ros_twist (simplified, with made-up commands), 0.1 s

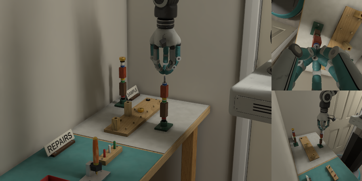R 511 -61 221, 0 0 -100, 88 -48 0, 7, tips 0 -14 146, 10 -4 145, 5 8 145, -7 9 146, -14 -5 146. Camera -236 1257 683, 52 -79 -34, -84 -55 0

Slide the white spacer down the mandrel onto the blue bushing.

twist: {linear: {x: 0.011, y: 0.002, z: -0.021}, angular: {x: 0.00, y: 0.00, z: 0.00}}
gripper: {position: 0.000}
thumb: {thumb_x: 0.000, thumb_y: 0.000, thumb_z: 0.000}
index: {index_x: 0.000, index_y: 0.000, index_z: 0.000}
middle: {middle_x: 0.000, middle_y: 0.000, middle_z: 0.000}
ring: {ring_x: 0.000, ring_y: 0.000, ring_z: 0.000}
little: {little_x: 0.000, little_y: 0.000, little_z: 0.000}
